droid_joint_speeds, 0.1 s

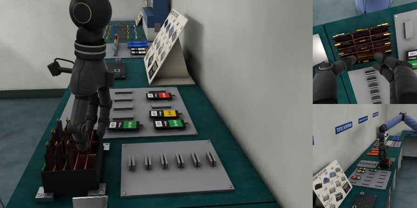R joints 131 62 -134 127 -74 16 86, 556 -394 93, -9 5 -99, 45 89 1, 48, tips 0 -36 177, 15 35 178, -15 33 178. Torso joints 593. Camera 535 -1006 416, 25 89 -39, 96 -27 0

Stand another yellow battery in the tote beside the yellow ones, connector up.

[0.02, -0.02, 0.02, -0.03, -0.02, 0.04, -0.01, 0.68, 0.000, 0.000, 0.000, 0.000, 0.000, 0.000, 0.000, 0.000, 0.000, 0.000]
